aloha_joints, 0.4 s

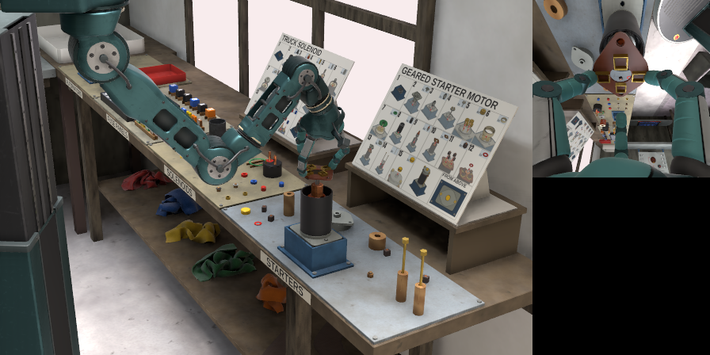R joints -23 35 104 1 -104 -153, 500 232 246, -16 26 -95, -99 -6 15, 79, tips 0 -45 152, 39 22 153, -46 27 153. Torso joints 788. Base. Camera 492 -1474 951, -5 91 -40, 100 6 0
[-0.407, 0.606, 1.813, 0.020, -1.820, -2.672, 0.53, 0.000, -0.045, 0.152, 0.039, 0.022, 0.153, -0.046, 0.027, 0.153, 0.788, 0.000, 0.000, 0.000]

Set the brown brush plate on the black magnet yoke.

[-0.401, 0.605, 1.802, 0.024, -1.817, -2.668, 0.43, 0.000, -0.034, 0.150, 0.024, 0.015, 0.150, -0.046, 0.027, 0.153, 0.788, 0.000, 0.000, 0.000]
